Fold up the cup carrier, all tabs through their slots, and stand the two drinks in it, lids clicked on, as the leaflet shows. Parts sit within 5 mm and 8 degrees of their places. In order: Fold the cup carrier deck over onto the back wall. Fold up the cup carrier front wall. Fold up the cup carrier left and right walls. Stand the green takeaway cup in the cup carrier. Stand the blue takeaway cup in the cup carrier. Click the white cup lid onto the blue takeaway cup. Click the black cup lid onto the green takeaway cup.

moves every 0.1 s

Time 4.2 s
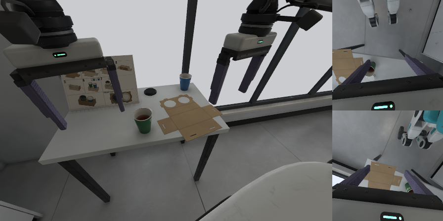C541 R551555337500600500412500452128e612504297 L453556312500600500412500452128e409500252 E472540

hold
hold
R502500500500501500500
R504501501500502501500
R506502501500502501500e505505497
R508502502500503501500e505503495
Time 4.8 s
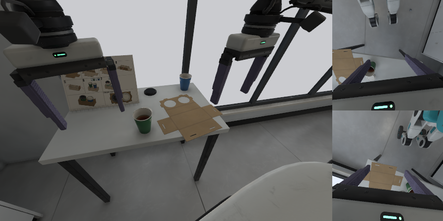C541 R553556337499600500411499455128e614505296 L453556312500600500412500452128e409500252 E472540

R509503502500505502500e507505494
R510504502499505503500e509509494
R511505501499505503500e509511494
R512507501499506503500e509513494
R511509501499506503500e510515494
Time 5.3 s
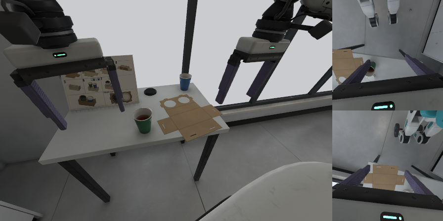C541 R558558338493600499407493463128e619511293 L453556312500600500412500452128e409500253 E472540

R510510501498506504500e509516495
R508512501498506504500e509519496
R505513501498505505500e508522498
R502514500497504505500e506522500
R499516500497504504500e504521502
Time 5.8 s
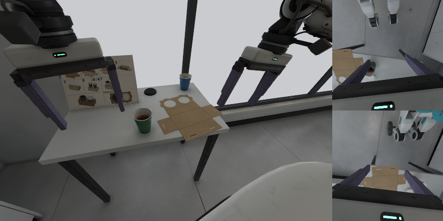C541 R561566338483598495405482474128e623523291 L453555312500600500412500452128e409500252 E472540

R496516500497502504500e502521504
R492516500497501504500e499524509
R488516500497500504500e498523511
R484514500497498503500e494520513
R481512500498497502500e492518516
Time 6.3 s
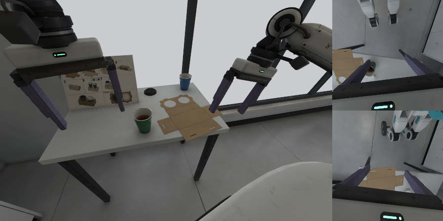C541 R555574338476597490407474475128e623534296 L453555312500600500412500452128e409500253 E472540

R480512501498497501500e490516517 Le500501500
R479509501499496500500e488513519
R477506501500495500500e486509520
R478506501500495499500e486504519
R480504501501494497500e485499518 Le500499500
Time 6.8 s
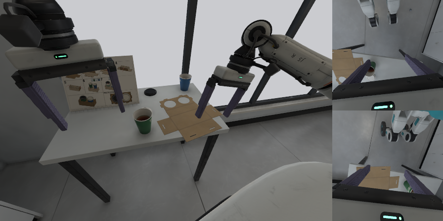C541 R543579339478597486409475468128e616542306 L453556312500600500412500452128e409500253 E472540

R481501502502494496500e485496518 Le501500500
R482500502503495496500e485495516 Le502500500
R485499502503496496500e486493514 Le501499499
R487498503504496496500e487491512 Le500499499
R489497503504496495500e488489510
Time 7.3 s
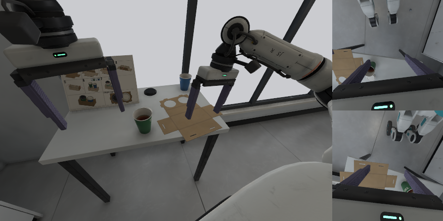C541 R535578340488599491410485458128e607537315 L453556312500600500412500452128e409499252 E472540

R491497503504496495500e487489510
R493496504504497495500e489488508
R495496504504498496500e490487506
R496496503504498496500e494491504
R498497503503499497500e493493504
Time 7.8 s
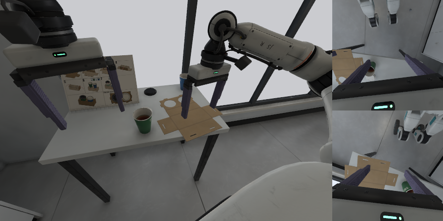C541 R532576342497600498412496453128e601531319 L453555312500600500412500452128e409499252 E472540

R498497503502499497500
R499498502502499498500e497493501
hold
R500499500
hold
hold
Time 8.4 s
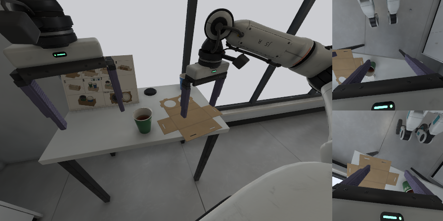C541 R531575343500600500412500452128e600529320 L453555312500600500412500452128e409499252 E472540

hold
B500500496
B499500486
B498500473
B496500461
R502500500500501500500 L501500500 B495500451
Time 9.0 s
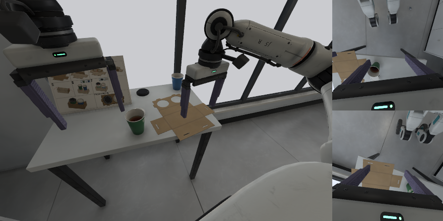C541 R531575343500600500412500452128e600529319 L453555312500600500412500452128e409499252 E472540

L501500500 B495500442
B495501434
L501500501 B494501429
R500500499 B494500426
B494500425
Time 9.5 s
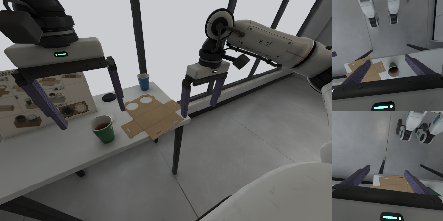C541 R532575343500600500412500453128e600529319 L454555312500600500412500452128e410499253 E472540

B494500427
R500500500 B494501431
B494501436
B495500443
B496500453
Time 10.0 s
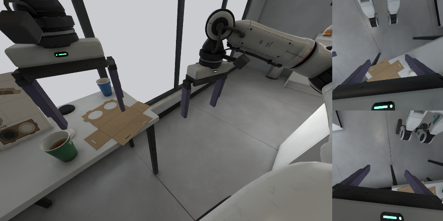C541 R532575343499600500412499453128e600529319 L454555312500600500412500452128e410499253 E472540

R499500500 B497500464
L499500499 B498500476
L499500499 B500500489
R499500501 L498500500 B504500497
B513500499
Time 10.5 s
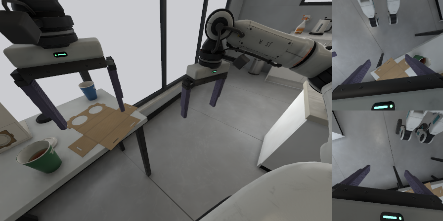C541 R531575343499600500412499453128e600529320 L453555312500600500412500452128e409499253 E472540

B525500498
B537500496
B547500494
B555500492
B560499492
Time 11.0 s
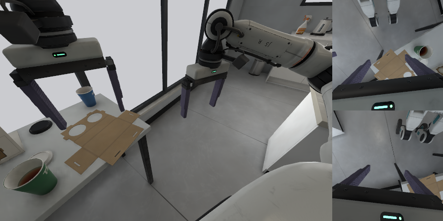C541 R531575343500600500412500453128e599529322 L453555312500600500412500452128e408499256 E472540

B563499492
B563499492
B561500492
B557500493
B551500494
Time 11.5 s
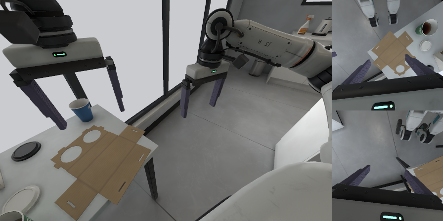C541 R531575343500600500412500453128e600529319 L453555312500600500412500452128e409499252 E472540

B543500495
B533500496
B521500497
B509500499
hold
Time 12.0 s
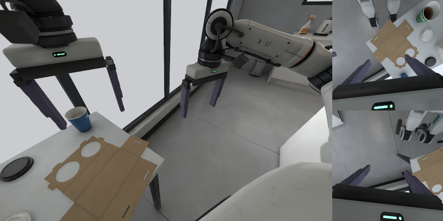C541 R531575343500600500412500453128e600528319 L453556312500600500412500452128e409499252 E472540

hold
hold
hold
hold
E513502
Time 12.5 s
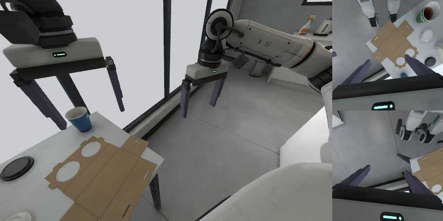C541 R532575343500600500412500453128e600529319 L453555312500600500412500452128e409499252 E472540

E538508
E571514
E603521
E626525
E637527
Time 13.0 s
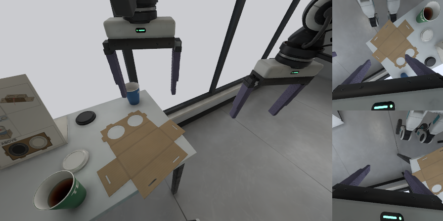C546 R579574317500600500400500498128e629527265 L495554326500600500400500497128e428498293 E499546

E634526
E618523
E589518
E553511
hold
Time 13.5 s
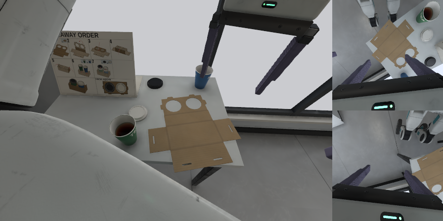C552 R610572268500600500413500549128e628525197 L542552317500600500412500548128e468496322 E529552

hold
hold
hold
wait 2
R495505506499503501497 L499507495500503500460
R488511513498507503500 L497515489500507500460
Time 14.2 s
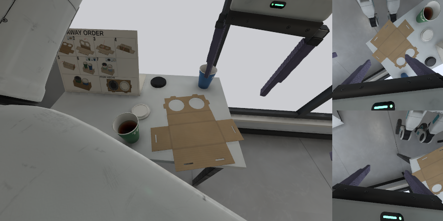C552 R610573267499600500415499552128e627525197 L544553315500600500414500551128e470496323 E530552

R480518523496511506500 L494526483500512500460
R474523530495515507500 L492535477500515500500
R471526534495517508500 L491540474500517500500
R470526534495517508500 L491540473499518500460e500512506
R470525534495517508500 L491539472499517500460e503513505
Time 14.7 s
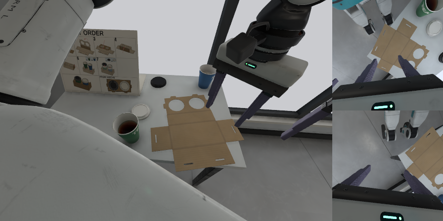C552 R596585283485599492433495574125e626528216 L540572303500600500432500574069e469503327 E530552

R470525535496517508500 L491539472500517500460e506516505
R470526535496517508500 L491540473500518500460e508517504
R470526535496517508500 L491540473499518500471e510517503
R470525535496517508500 L491540473499517500500
R471525536496517508500 L492539473500517500500
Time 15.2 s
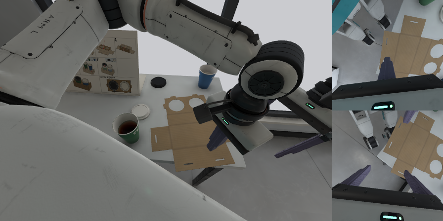C552 R579599302467594490461496592125e619535235 L535594288500600500460500592000e474513329 E530552

R471526536495517508500 L491539473500517500500
R472524534496516507500 L492537474500517500500
R478518527497513506500 L494529480499513500500
R486512518499509504500 L496519486499508500500
R494506510 L498509494500504500500
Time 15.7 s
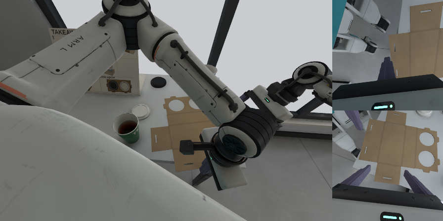C552 R566611318454588493486501599125e610544248 L531612276500600500486500599000e482522328 E530552

L499502498
hold
R500500500500500500500
R500500500
hold
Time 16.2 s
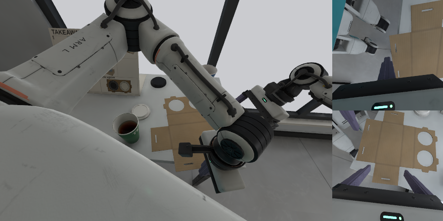C552 R566611319454588494487500599125e610544249 L531612275500600500487500599000e482522328 E530552

hold
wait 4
R501505499 L500505499e502500499
R501511498500501500500 L500510499500501499500e502502499
R500514498e501503498 L500512499
R500513499 L499511500500500500500
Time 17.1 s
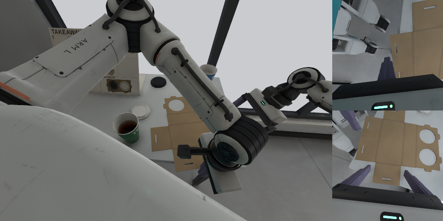C552 R566615318453588494488500599125e610546248 L531616275500600500488500599000e483523327 E530552

R500507500 L500509501
R500503500500500500474 L500509501
L500506502
L499502503
hold
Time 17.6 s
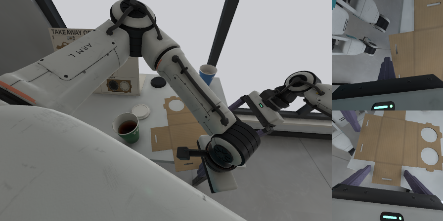C552 R566617318453588494488500599125e610546248 L531619276500600500488500599000e483525328 E530552

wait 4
R500500500500500500494
hold
hold
L500500506
L499500511
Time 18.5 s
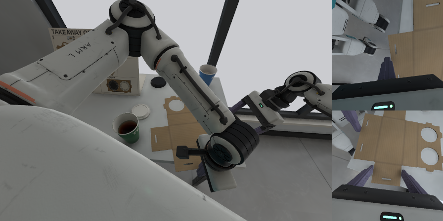C552 R566617318453588494488500599105e610546248 L530619277500600500488500599000e482525328 E530552

L499500509
R499501498
L501496503
L500492503
L500488504
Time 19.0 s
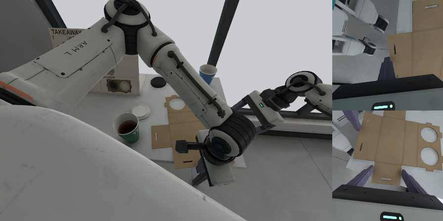C552 R566617319454588496490499600105e610546248 L530618279500600499488501599000e480524329 E530552

L501485505
L501483507
L500481510
L500481513
L499482515
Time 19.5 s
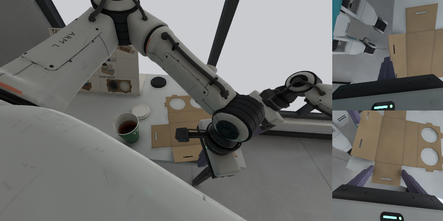C552 R566617319454589496490500599105e610546248 L529608282500600499488501599000e475520330 E530552

L499483517
L499486518e486490503
L499489520e485490503
L499490520501500500512e486494503
L498485520
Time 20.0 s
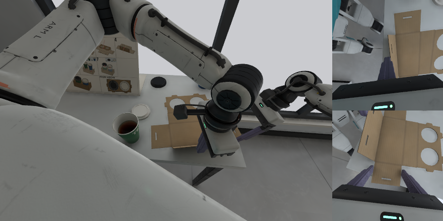C552 R566617318454588495490500599105e610546248 L529601291500600499488501599000e468515332 E530552

R499500500 L499480522
R499500508 L498486533502499500500
R499500516 L498496547
R499500519 L498502554502500500500
R499500519 L498504555503500500500e484505504
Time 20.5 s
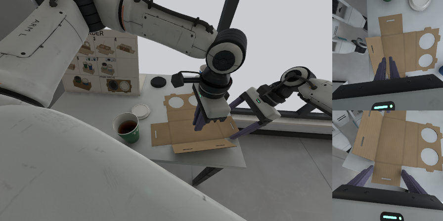C552 R566616324453588494488500599105e605546254 L528595312500600502487498599012e457515334 E530552

R499500512 L498505554503500501500e490502502
R500501504 L498504554503500501500
L498504554503500500500
L498503555503500500500
L498504554503500500500
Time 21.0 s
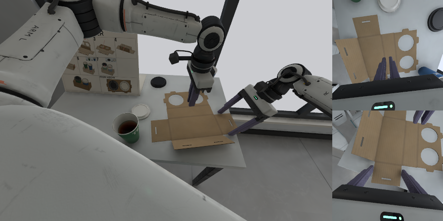C552 R566617327453588494488500599105e602547256 L526597339499600505488494599012e453519336 E530552

L499504554504500500500
L498505554504500500500e506504500
L498508553503500500500
L499515551503500500500
L498523547504500500500
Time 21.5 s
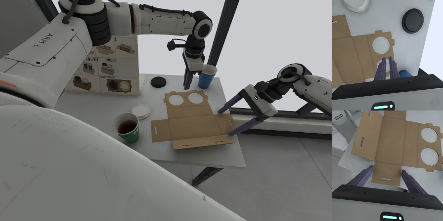C552 R566617327454588494488500599105e602546256 L525601369499600510488490599012e457524336 E530552

L498527537
L498526527503500500500
L500516515
hold
hold
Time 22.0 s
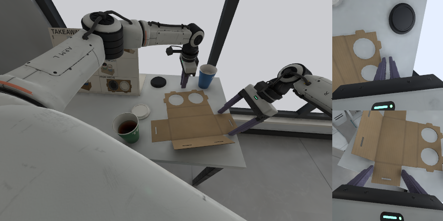C552 R566617327454588494488500599105e602546256 L524612384498599513488487598012e462532336 E530552

hold
hold
hold
hold
L502506499
L503511499500501499500
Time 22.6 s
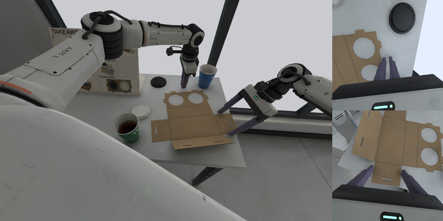C552 R566617327454588494488500599105e602547256 L524612384498599514488486598012e462532336 E530552

L503513498
L501511497
L501507492
L501503489e497496501
L501501491e499496501
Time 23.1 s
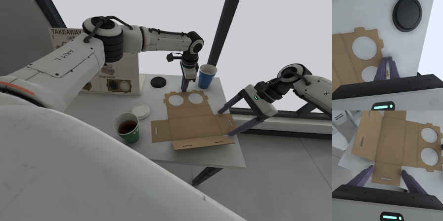C552 R566617326454588494487500599105e602547256 L525618382499599515488485598011e461534336 E530552

L502501494e501497500
L503497496e501499500
L503492495e499497500
L503486494e498492500
L503482493
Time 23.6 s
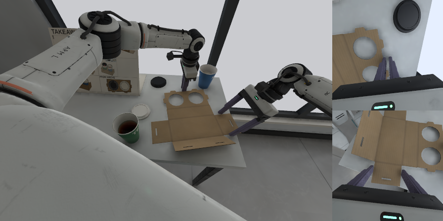C552 R566617326454588493486500599105e602546256 L524614381499599515488485598011e460531336 E530552

L503480491
L504478488
L505478484497501500500
L505477480496501499500
L506478474496501499500
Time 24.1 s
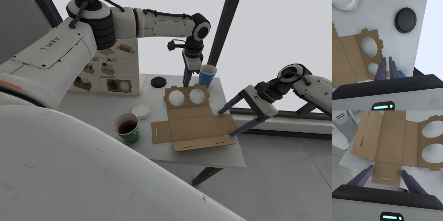C552 R566617326454589493486500599105e602546256 L525602376499599514488486598011e458525336 E530552

L506479470495500499500
L506483466494500499500e496486498
L506488464494501499500e495488498
L505492466495501500500e497494499
L503497469496500500500
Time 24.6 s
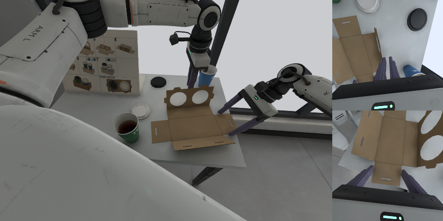C552 R566617327454588494487500599105e602547256 L528592359500600507489493599012e455519336 E530552

L502509477496500500500
L501521488
L501530497
L500534502499500500500
L499531505
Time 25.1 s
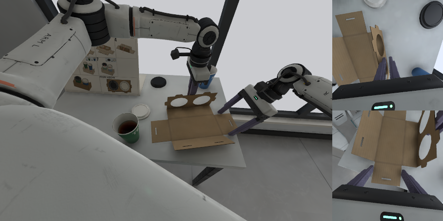C552 R566617327454588494487500599105e602547256 L528604353500600503489497599012e456525337 E530552

L499525505e502511501
L500516504e502504500
L500507501
L501498497
L501492493
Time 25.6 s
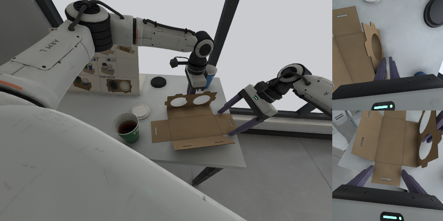C552 R566617327454588494487500599105e602547256 L528611354500600503489497599012e456527337 E530552

L502487488499500500500
L502484483498500499500
L503485479498500499500
L503489476498500500500
L503494477
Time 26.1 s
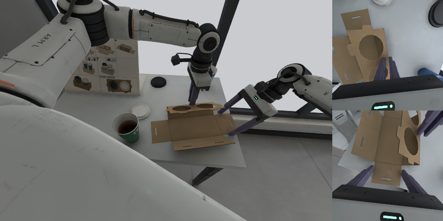C552 R566617327454588494487500599105e602547256 L529603344500600501489499599012e455523336 E530552

L503498480
L502500485
L501502490
L501504494
L501505495
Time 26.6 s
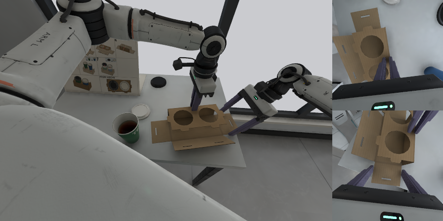C552 R566617327454588494487500599105e602547257 L530603337500600501489500599012e456523336 E530552

L501505494
R500500501500501501511 L501507493
L501507493
L501508493
hold
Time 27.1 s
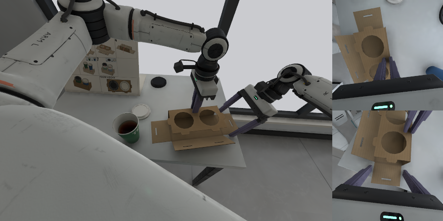C552 R566617327453588494487500599116e602547257 L531603334500600501488499599012e457523336 E530552

L500508498
hold
hold
hold
hold
R500490500 L500508499497500500500
